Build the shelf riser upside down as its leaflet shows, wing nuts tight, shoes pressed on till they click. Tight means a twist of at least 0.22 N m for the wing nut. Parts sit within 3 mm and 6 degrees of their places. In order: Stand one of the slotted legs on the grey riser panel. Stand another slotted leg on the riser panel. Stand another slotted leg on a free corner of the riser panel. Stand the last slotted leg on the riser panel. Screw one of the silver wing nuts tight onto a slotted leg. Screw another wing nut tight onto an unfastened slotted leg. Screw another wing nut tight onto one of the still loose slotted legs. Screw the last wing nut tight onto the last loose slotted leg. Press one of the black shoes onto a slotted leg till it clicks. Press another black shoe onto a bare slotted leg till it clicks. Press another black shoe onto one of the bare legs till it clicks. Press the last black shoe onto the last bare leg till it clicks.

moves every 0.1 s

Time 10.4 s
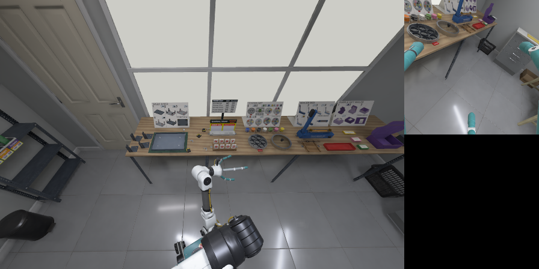C549 R558718361588535532532504405175t500404700i583548700m417548700e514753271

R499499498
R491496497t500506500i495497500m505497500
R477493495t500512500i490494500m510494500
R474492495t500512500i490494500m510494500
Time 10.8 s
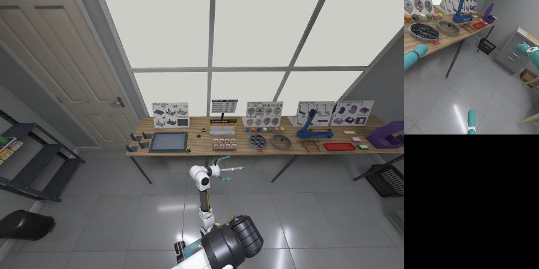C549 R555717360588535532532504405165t500411700i577544700m423544700e511752271

R483494496t500511500i491495500m509495500
R494497497t500511500i490495500m510495500
Rt500511500i491495500m509495500
Rt500511500i491495500m509495500
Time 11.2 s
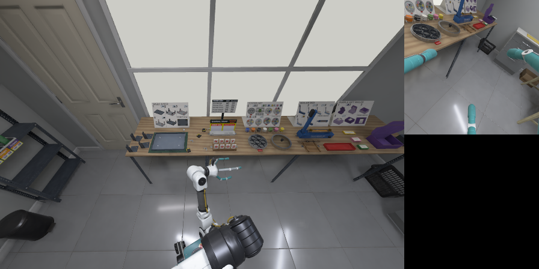C549 R551716360588535532532504405132t500428700i563537700m437537700e509751271

Rt500511500i491494500m509494500
Rt500511500i491494500m509494500
Rt500511500i490494500m510494500
R499498498t500511500i490495500m510495500
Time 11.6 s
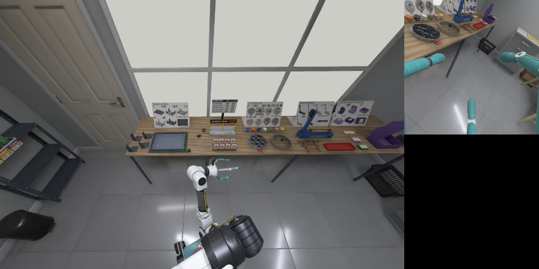C549 R551716360588535532532504405103t500443700i551529700m449529700e509751271

R499498497t500511500i490495500m510495500
Rt500512500i490494500m510494500
Rt500512500i490494500m510494500
Rt500512500i490494500m510494500
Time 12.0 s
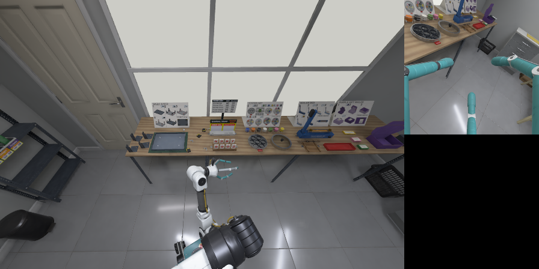C549 R551716359588535532532504405073t500459700i538522700m462522700e509751270

Rt500512500i489494500m511494500
Rt500513500i489494500m511494500
R499498499t500513500i489494500m511494500
R498497500501499499500t500513500i489494500m511494500
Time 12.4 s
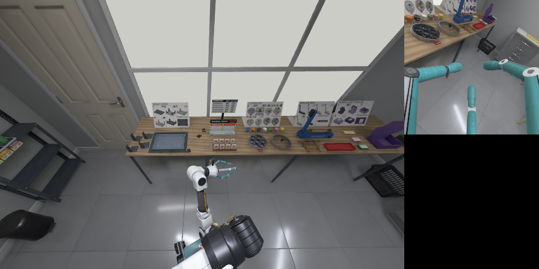C549 R551716360588535532532504405040t500476700i524514700m476514700e509751270

R496493503501498498500t500506500i489493500m511493500
R494489506501497497500t500504500i495497500m505497500e506501507
R490483509502495495500t500502499i498499499m502499499e507501511
R486478512503494493500t500507498i494497498m506497498e509501513
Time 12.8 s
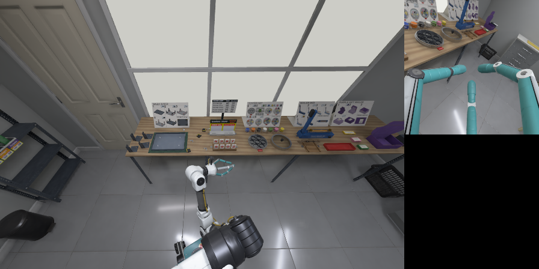C549 R549712362588532535536504407025t500482700i517510700m483510700e510751272

R482473514504492491500t500501500i498499500m502499500e509501515
R478468516504491489500e511500517
R474464517505489487500e513500519
R469459516506488485500e515500522
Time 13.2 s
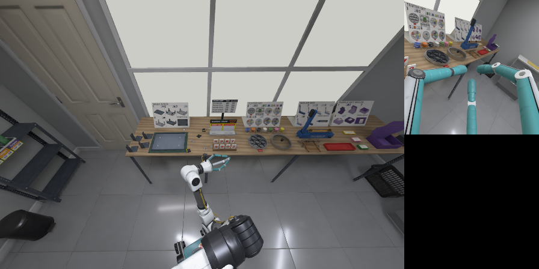C549 R540699370586516548548503412020t500484700i514508700m486508700e513751278

R464456515506487483500e517499524
R459453514507487480500e519498526
R453451511508487478500e521496528
R448451507509487475500e524495530
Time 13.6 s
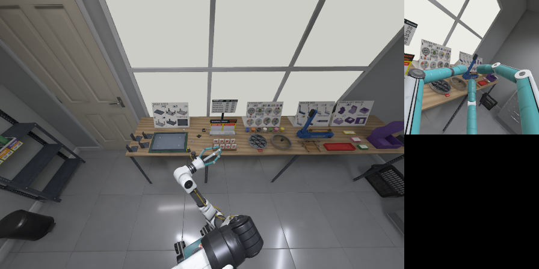C549 R524680376578490562562496421020t500484700i514508700m486508700e519751287

R442451502509487472500e526493532
R437454497510487470500e528492533
R433459492510488467500e530489535
R429465486512489465500e533487536
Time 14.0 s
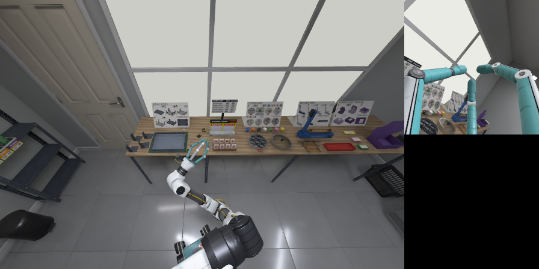C549 R500662375557456569569480430020t500484700i514509700m486509700e528748299

R426472480514492461500e537483537
R427478474516496457500e541479539
R432485471520501453500e546475540
R442491470524508452500e550471540
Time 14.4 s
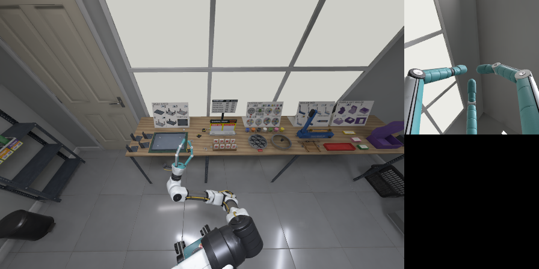C549 R475653367526425561558462428020t500484700i514509700m486509700e541741313

R453496472530516451500e553466538
R463500474536522453500e555461535
R472502476542527455500e556456531
R482503477547529459500e557452527
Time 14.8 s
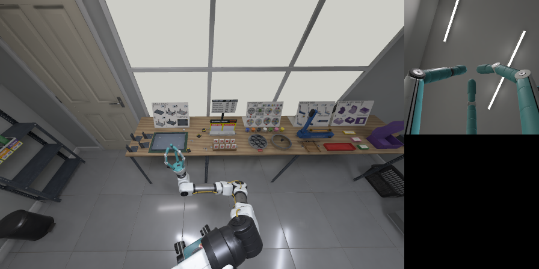C549 R456651354479404517510481402020t500483700i514509700m486509700e559728325

R492501477552528465500
R500498475553523472500e551449519
R507494472551515477500e544452514
R511491467548508481500e538456509
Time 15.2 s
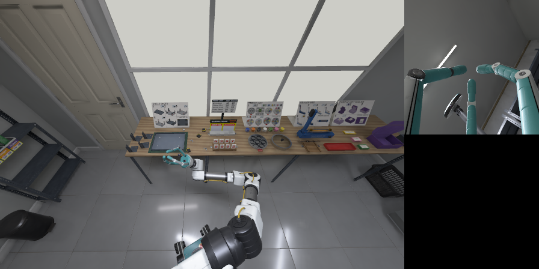C549 R453652343449418474488537408020t500483700i514509700m486509700e577710332

R513491465544503481500e533459506
R513495464541500481500e530461503
R513501467538499479500e527463501
R513508473536501477500e526464499
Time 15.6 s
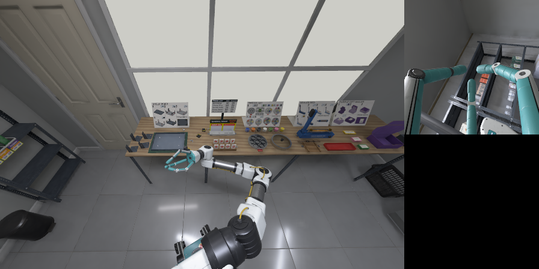C549 R457654328431461439503583444020t500483700i514509700m486509700e587697333

R512515482534504476500e525466497
R511521494533508475500e524467495
R511525506531511474500e524468493
R513526518530515475500e523469491
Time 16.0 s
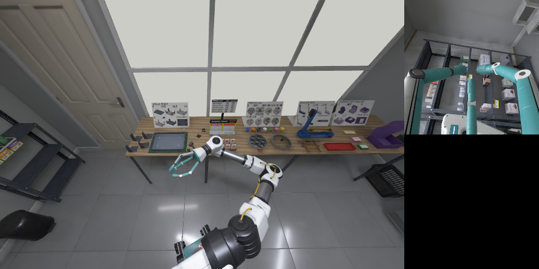C549 R461665327419510442527594478020t500483700i514509700m486509700e596685332

R515525526529517476500e522471490
R516523532529518478500e519473490
R516520534529517480500e515475492
R515518532531514482500e511478494
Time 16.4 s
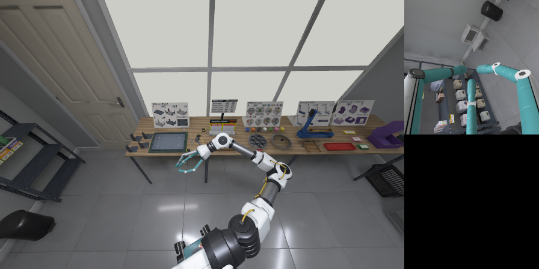C549 R466676339416544467546589500020t500483700i514509700m486509700e602675329

R512518525533509483500
R507519514534501482500
R500520502535493482500e487488513
R495521493534486482500e482489517
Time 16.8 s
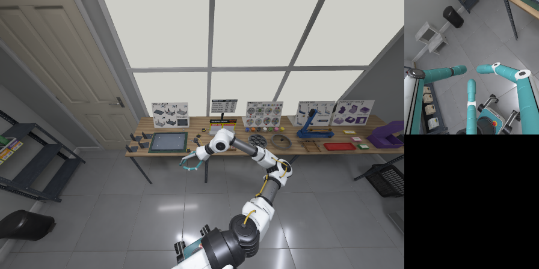C549 R469686347429570496565567537020t500483700i514509700m486509700e601669331

R493520487532481482500e480487518
R493518484529479482500e477486519
R494515485527479482500e475485519
R495513488526481483500e478484516
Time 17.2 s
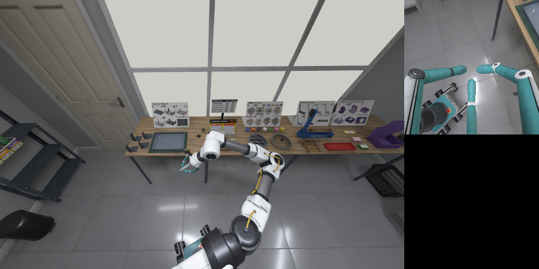C549 R469693344445583509561532572020t500483700i514509700m486509700e592664339

R497510491524482484500e479485514
R499506494523484485500e482483512
R500505496521485486500e484484509
R500501499520487487500e484484508
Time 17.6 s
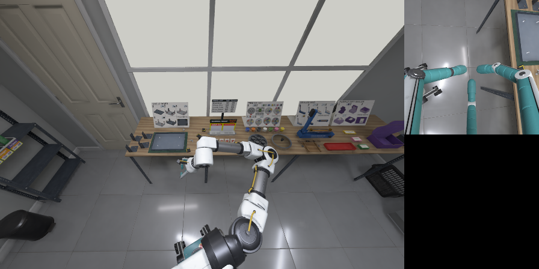C549 R469696343457587522549503587020t500483700i514509700m486509700e583658344

R500499500518489489500
R500499500516491490500e490488505
R500497501513492492500
R500497501511494493500
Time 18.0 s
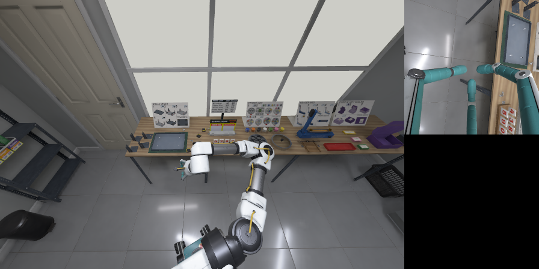C549 R470696345464586536535477591020t500483700i514509700m486509700e577653347

R500497501509495494500e498492501
R500497500507497495500
R500497499505498497500
hold
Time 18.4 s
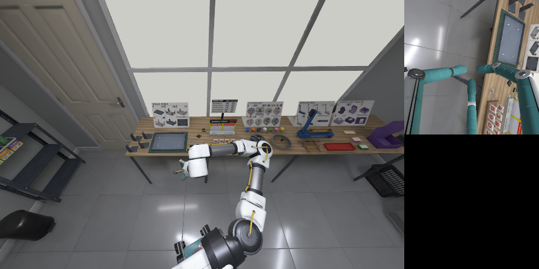C549 R471696346467585542531468590020t500483700i514509700m486509700e574650348

hold
hold
R499501499
R499505499e505512499
R499510498e503521500
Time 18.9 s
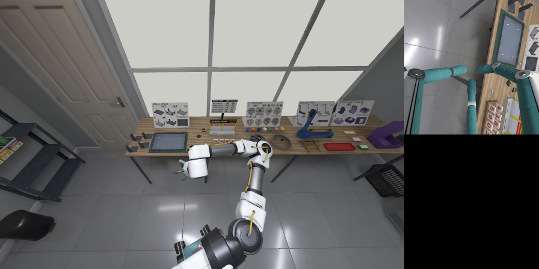C549 R471696347467584542530467589020t500483700i514509700m486509700e574651348

R499516498e501528500
R500522498e501533500
R499526499e502538501
R499531498e501541502
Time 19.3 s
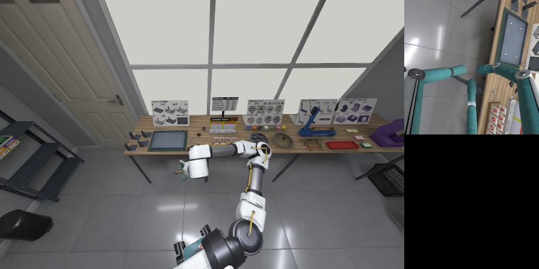C549 R471695345467585542530467589020t500483700i514509700m486509700e574653348

R499534499e502542502
R499533498e502539502
R499529499e503536501
R499523498e502530501
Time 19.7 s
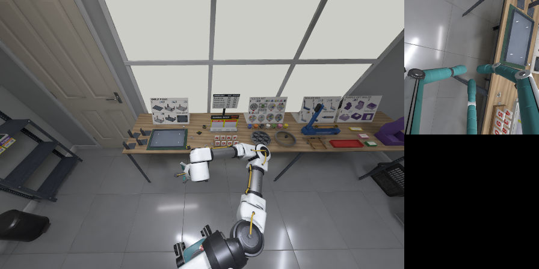C549 R473698343467585542530467589020t500483700i514509700m486509700e574658347

R500520498e503527501
R500522498500500499500e502528502
R499521499e502527502
R499516499e503522502
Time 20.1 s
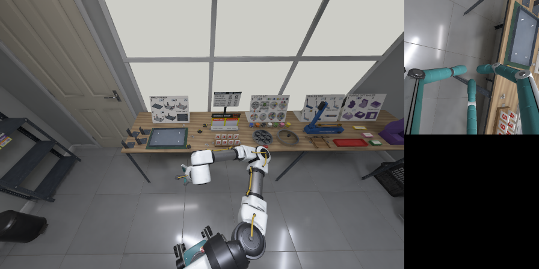C549 R474699340468585542530467590020t500483700i514509700m486509700e574660345

R499517498500500500500e503521502
R500521498e503527502
R499521499e502528503
R499520499e502526503
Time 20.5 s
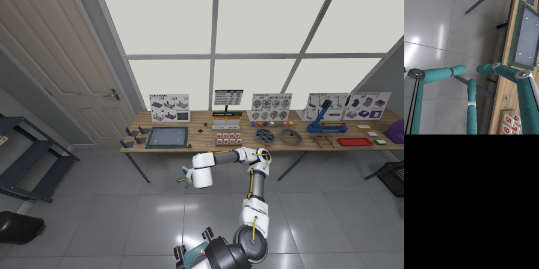C549 R476698336468585542530467590020t500483700i514509700m486509700e575661343

R499520498e502526503
R499520498e502526503
R499517499e502524503
R500516498e502522503
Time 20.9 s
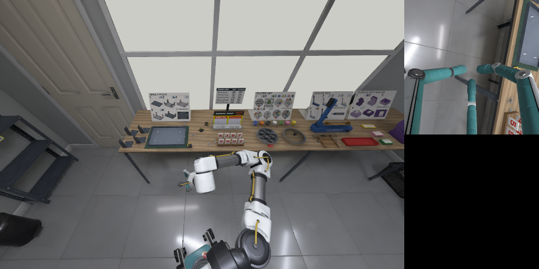C549 R478699332468585542530467590020t500483700i514509700m486509700e576663341

R500516498e501522504
R499520498e500527505
R499520499e500527505
R499519498e499527505
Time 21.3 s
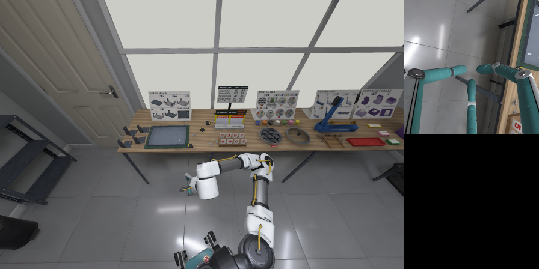C549 R482698325468585542530467590020t500483700i514509700m486509700e578664336

R500514498e499524506
R500509497e497521506
Re499513504
hold
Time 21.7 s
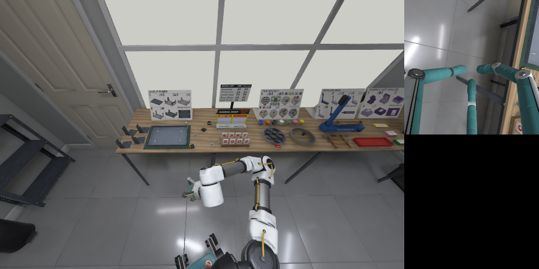C549 R485696319468585542530467590020t500483700i514509700m486509700e578664333

hold
hold
R499500499
hold
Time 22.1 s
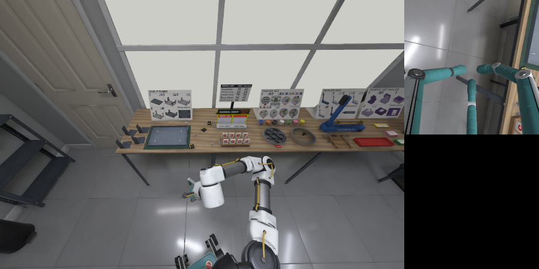C549 R485695319468585542530467590020t500483700i514509700m486509700e578663332

hold
B504502497
B512506492
B521510487
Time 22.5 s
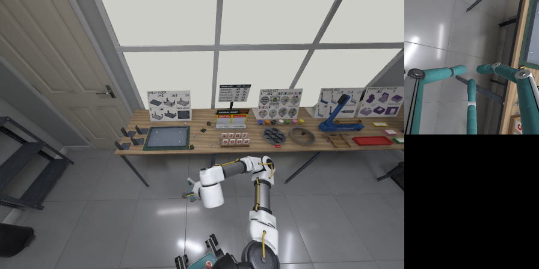C549 R484695319468585542530467590020t500483700i514509700m486509700e577663332

B529513482
B536516476
B543519471
B549522468
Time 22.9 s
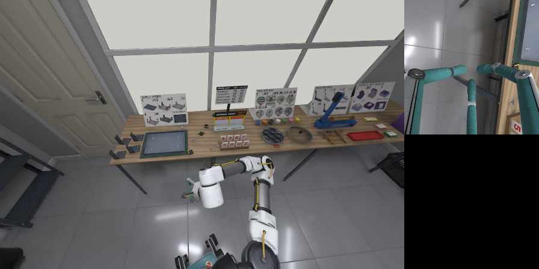C549 R484695319468585542530467590020t500483700i514509700m486509700e576663333

B554524465
B558526462
B562527460
B563527459
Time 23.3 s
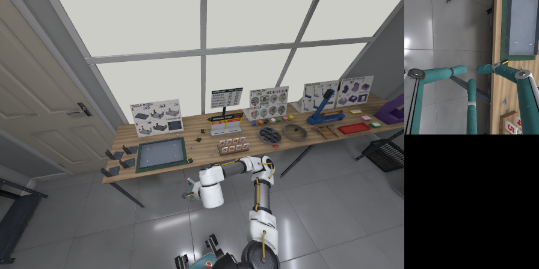C549 R485695319468585542530467590020t500483700i514509700m486509700e579663331

B563527459
B563527460
B561527461
B558525462
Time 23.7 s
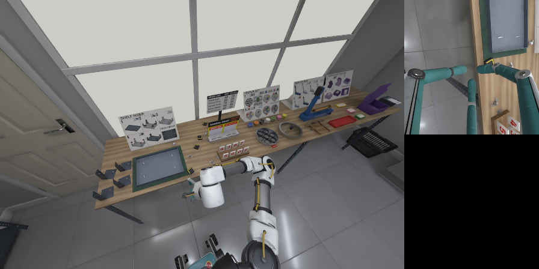C549 R486695319468585542530467590020t500483700i514509700m486509700e580663331

B553523465
B548521469
B542519473
B535516477
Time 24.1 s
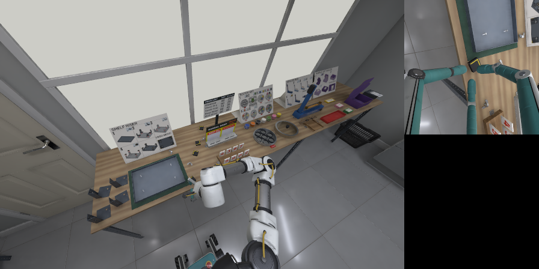C549 R486695319468585542530467590020t500483700i514509700m486509700e580663332

B527513482
B519509488
B510505494
hold
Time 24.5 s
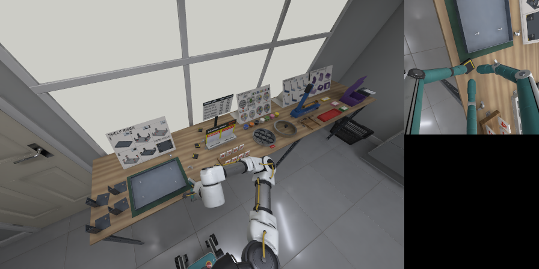C549 R486695319468585542530467590020t500483700i514509700m486509700e580663332

hold
hold
hold
hold
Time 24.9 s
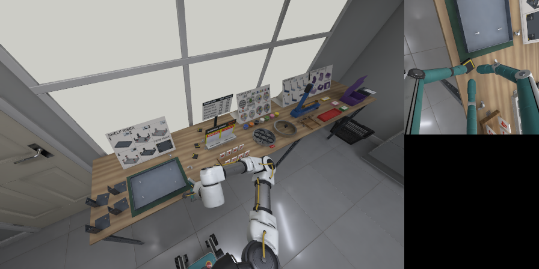C549 R485695319468585542530467590020t500483700i514509700m486509700e579663332

hold
hold
hold
R475498493496506507500e490487503
R451498489492512513500e471481509
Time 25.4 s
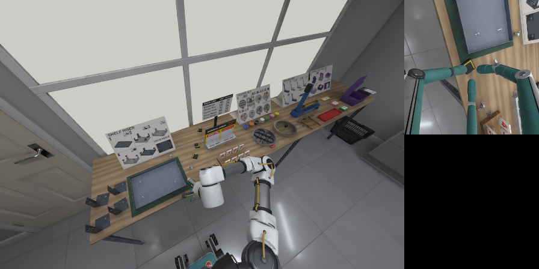C549 R483695318467585541533469589020t500483700i514509700m486509700e577662333

R433499485489515517500e454487512
R430500484488516518500
R431499484487516518500
R431499485486516518500
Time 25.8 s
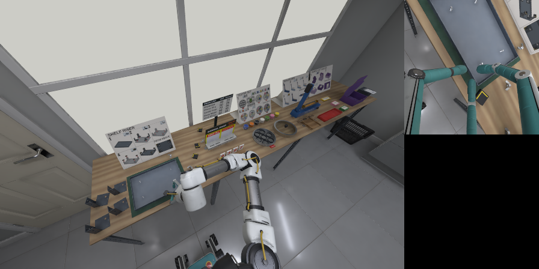C549 R458695313457582537554491583020t500483700i514509700m486509700e557659337

R431501485485516516500
R431504485484516514500
R431506485483516512500
R431508485482515511500
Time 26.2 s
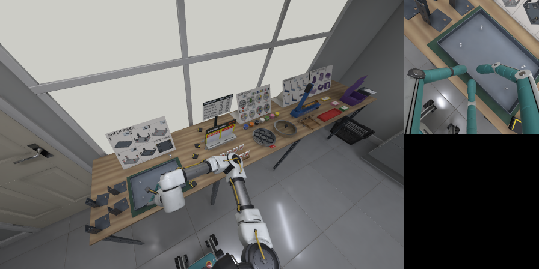C549 R433696307450581530570518569020t500483700i514509700m486509700e536665336

R431510486481515509500
R432512486480516507500
R432513487479516504500
R432515486479516502500
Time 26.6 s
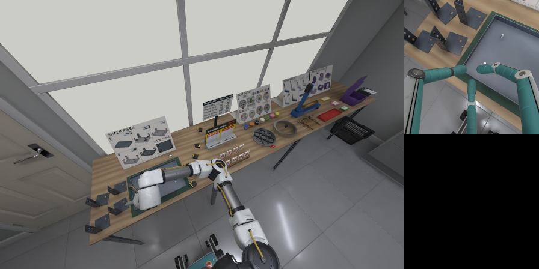C549 R408700302448583519579539547020t500483700i514509700m486509700e516672331

R431516487479516501500
R431518487478516500500
R432518487478516499500
R436517488480515499500
